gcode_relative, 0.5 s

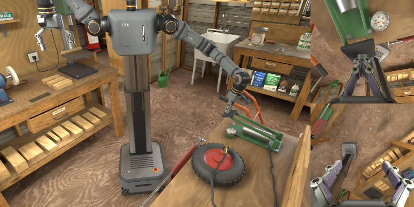R 402 -337 553, 0 0 -100, 0 -100 0, 106. L 352 547 127, -15 -9 -98, 50 -87 0, 0. Camera 1312 -5 814, -84 9 -53, 11 99 -1

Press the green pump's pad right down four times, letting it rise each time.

T1 G91 G1 X-0.1 Y-0.3 Z0.0 A0.0 B0.0 C0.0 S106.0
T2 G91 G1 X-1.8 Y-2.9 Z-26.4
